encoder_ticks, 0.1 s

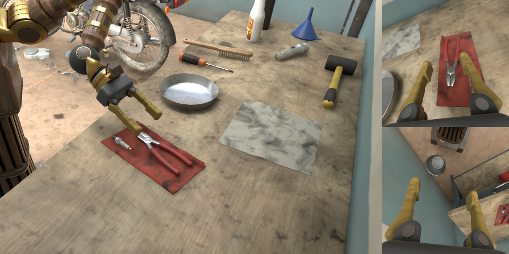R joints 132 12 86 90 130 95 -102, 365 7 179, 0 0 -100, 0 100 0, 100. L joints 160 53 6 120 41 61 112, 514 490 66, 69 55 -47, 61 -79 -1, 61. Torso joints 270. Camera 1127 341 543, -72 32 -61, 34 94 8
3547,2185,3026,3073,3526,3127,891,100,3866,2646,2119,3418,2513,2737,3319,61,270

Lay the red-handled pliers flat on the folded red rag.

3547,2185,3026,3073,3525,3127,891,100,4001,2604,2106,3409,2749,2696,3153,92,270
